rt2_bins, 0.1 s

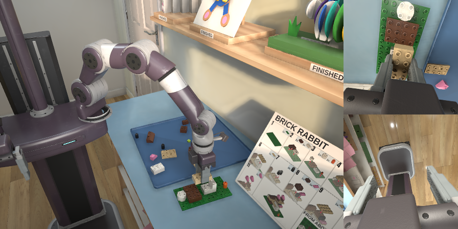R 337 -97 260, 0 0 -100, 0 -100 0, 94. L 413 464 81, 0 0 -100, -100 10 0, 30. Base. Camera 974 114 742, -78 34 -52, 43 90 -5

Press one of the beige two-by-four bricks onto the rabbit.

0 128 128 128 128 128 128 0 129 127 128 128 128 128 254 128 128 128
